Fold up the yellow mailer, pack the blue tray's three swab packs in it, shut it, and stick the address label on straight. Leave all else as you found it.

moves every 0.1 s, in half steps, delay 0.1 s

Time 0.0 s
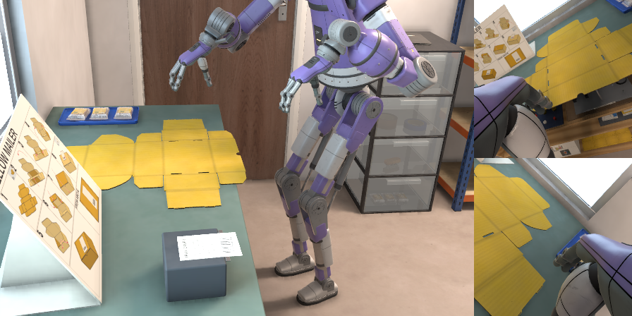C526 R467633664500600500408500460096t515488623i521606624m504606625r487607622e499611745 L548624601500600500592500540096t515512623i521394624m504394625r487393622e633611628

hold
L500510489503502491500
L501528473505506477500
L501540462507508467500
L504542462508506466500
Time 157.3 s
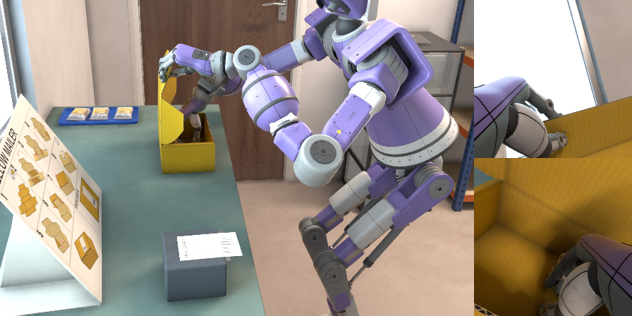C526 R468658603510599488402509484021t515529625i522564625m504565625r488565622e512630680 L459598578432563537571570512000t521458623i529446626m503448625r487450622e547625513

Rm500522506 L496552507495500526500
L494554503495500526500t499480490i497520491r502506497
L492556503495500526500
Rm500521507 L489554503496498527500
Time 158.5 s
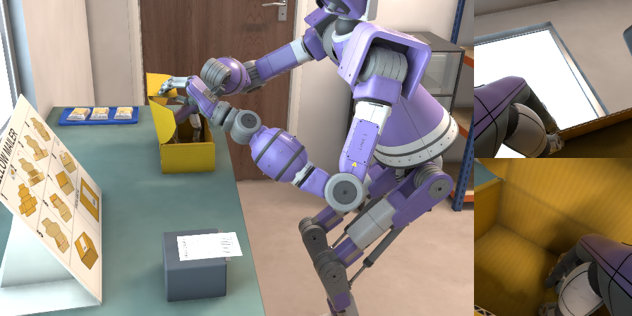C526 R468658603511599488402509484020t515529625i522564625m504564624r488565621e512630680 L458610579408522532524597503000t515459623i516446626m503442627r486441624e568656535

L499490499507500467500
L497484500508500460500e458424420
Rm500519507 L494482500508500457500e451418430
L493482499508500460500t503479491i503515494m500509496r501506498e451424447
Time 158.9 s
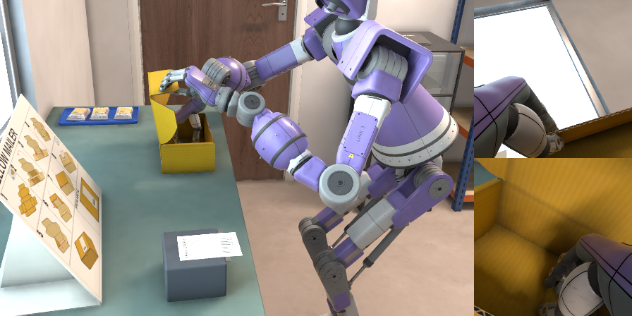C526 R468658602511599488402509484020t515529625i522564625m504564624r488565621e512630680 L459606579414539533544590507000t515459624i517447625m504444627r486443623e563646522

L493492499505500472500t501492497i501505498m500503499r500502499e469452472
Lt500501500i499499500m500499500r500499500
Lt499501500i498499500m501498500r500498500
R504530501 Lt499502500i499498500m500498500r500497500
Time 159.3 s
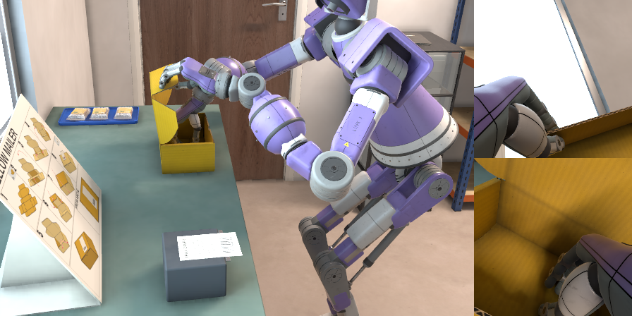C526 R468658603511599488402509484020t515529625i522564625m504564624r488565621e512630680 L459604579421550535556582509002t516461624i517445626m504443627r486442623e556635515

Rm499519507 Lt500502500i499498500m500498500r500497500
Lt500505500i499494500m500495500r500494500
Lt500507500i501492499m500494499r501494499
Li502494499r501497499
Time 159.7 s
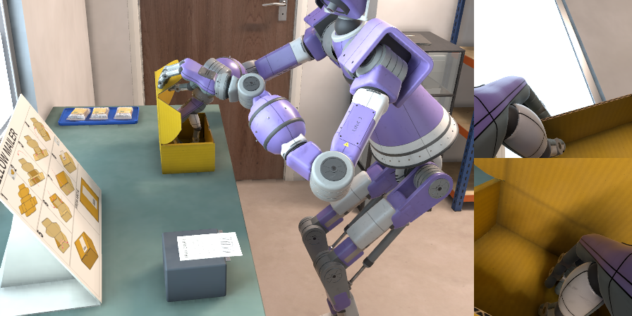C526 R468658602511599488402509484020t515529625i522564625m504564624r488565621e513630680 L459605579421551535557582509010t515465624i516440626m504438627r486437623e556635515

Li503497500m500499499r501500499
L499500499t500503500i503498500m500499499r500500499
L503496497500500497500t500503500r500499499
L508492494501500493500t500504501i501498500m500498500r500498500
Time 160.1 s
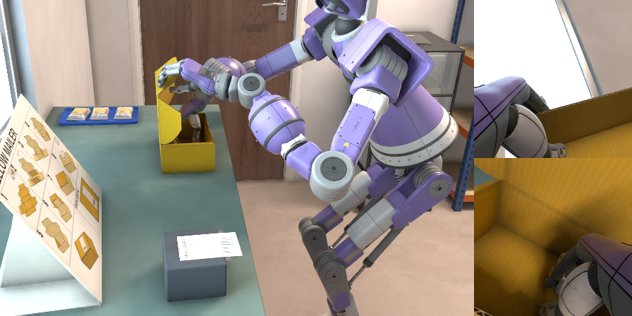C526 R468658602511599488402509484020t515529625i522564625m504564624r488565621e513630680 L459604579421551535557581509019t515470624i520436625m504436625r487435622e556635515

L511490494501500493500t500504500i501497500m500497500r500497500
Rm499518507 L513488493501500493500t500503500i501497500m500497500r500497500
L514486491500500492500t500503500i500496500m500496500r500497500
L517484488500500492500r500497500
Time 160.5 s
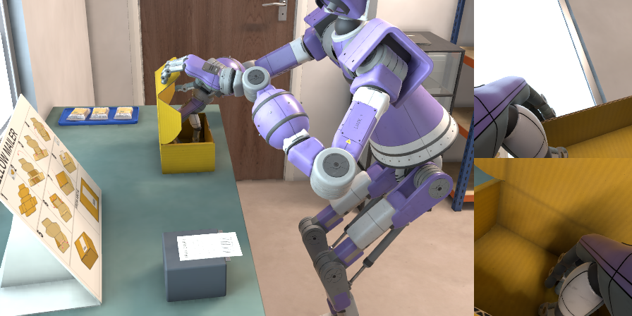C526 R468658602511599488402508484020t515529625i522564625m504564624r488565621e513630680 L463602577424555535561578510026t515474624i521432625m504432625r487432621e556632512

L525478483501500493500t500503500i500498500m500498500
L535474478501500493500t500503500i500498500m500498500r500498500
Rm500519507 L539472477501500493500m500498500r500498500
L537472477501500493500
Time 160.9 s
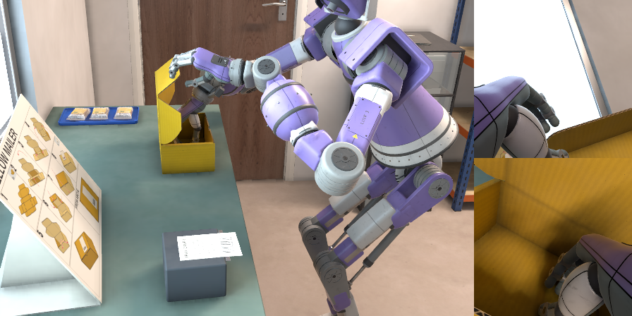C526 R467658602511599488402508484020t515529625i522564625m504563624r488565621e513630680 L470597574427559535565575511033t515477624i521429625m504429625r487429622e558627507

L521482484
L506496494
hold
hold
R504508501 L510516476496504487500
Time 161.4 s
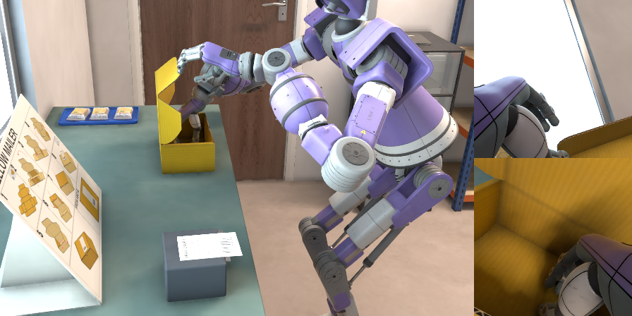C526 R467658603511599488402509484020t515529625i522564625m504563624r488565621e513630680 L474594571429560536567573511034t515478624i521429625m504428625r487428622e561622502

R504482501 L524532453490506476500
R504450501m499517506 L533538440487508470500e579420445
R507424501m499505501 L533538443487508470500e577420455
R517410503m500488497 L533536443487508470500e572420467
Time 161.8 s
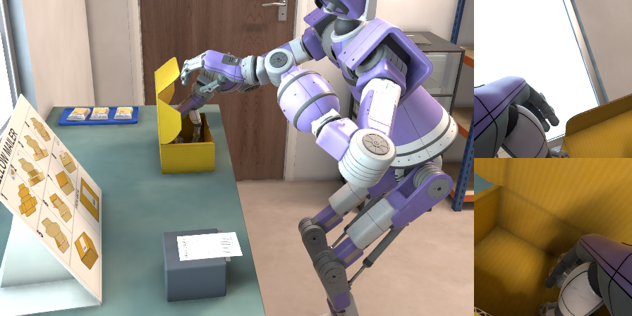C526 R468653603513598488402511484028t515529625i522564625m504580631r488565621e511628680 L478599563439571534577564504034t515478624i521429625m504428625r487428622e571612495

R527414504m500485495 L532536444487508470500
R543426508m501488495e480458506 L532538444487508470500
R552434515t500498500i499502500m500497497r500503500e480438526 L532538444488508472500
R529436542501502501500t500492500i499508500m500506499r500508500e485418555 L533538446488508472500
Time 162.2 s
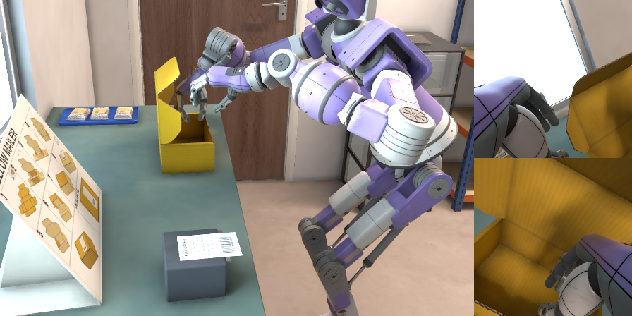C526 R474635604513598488402511484022t515529625i522564625m504566626r488565621e507620679 L486608551458586529589546494034t515478624i521429625m504428625r487428622e585597489

R496434567504502501500t500487500i500513500m500512500r500512500e495410574 L533538446487508470500
R480432581504502501500t500484500i500516500m500516500r500516500e506426573 L533540446487508470500
R477430584503502503500t500485500i500515500m500515500r500515500e515436565 L529536450488508472500
R475432582503502503500e520440562 L519522469493506482500
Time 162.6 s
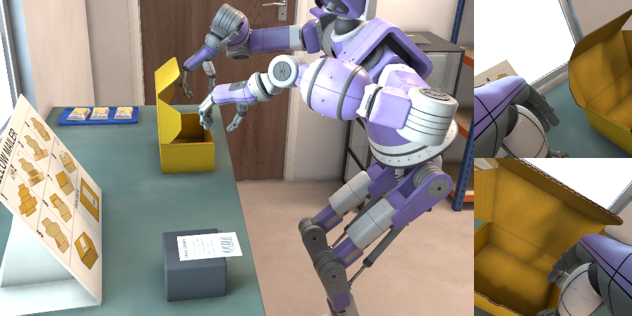C526 R476621616511599490402509485046t515517625i521578626m504578625r487578621e505603692 L494616539478595523596526485034t515478624i521429625m504428625r487428622e593587489

R473434582506502503500e523448556
R463446584506502503500 L500502500
R451460584504502504500
R437484578504504504500
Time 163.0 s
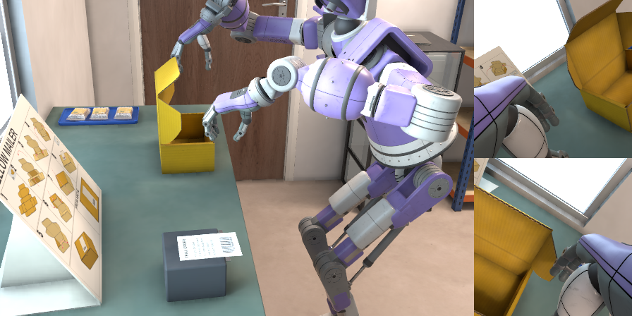C526 R470607634508599492401507487065t515507625i521587625m504587625r487587621e510593704 L497619535486597520597518482034t515478624i521429625m504428625r487428622e594586489

R426504570504504504500
R417528559504502504500
R416546546504502504500
R414558536
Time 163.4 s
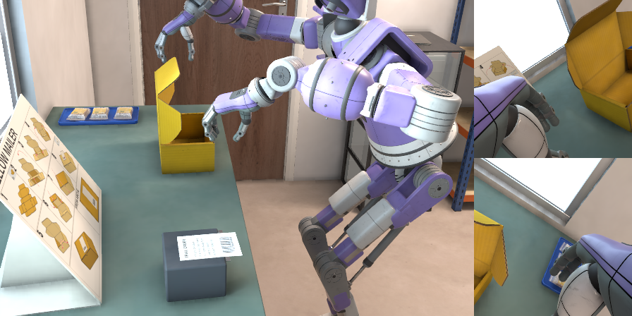C526 R455607649506600495401505489065t515507625i521587625m504587625r487587621e514593709 L497619535486597520597517482034t515478624i521429625m504428625r487428622e594587489

R415562529504502504500
R417564528
R414566528503502506500
R414566528
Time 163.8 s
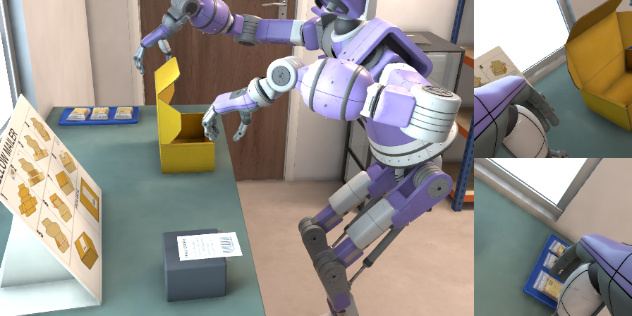C526 R437619657504600497401504490065t515507625i521587625m504587625r487587621e512598706 L497619535486597520597517482034t515478624i521429625m504428625r487428622e594587489

R415566529503502506500
R415566529504502504500
R422560525504502504500
R448540513
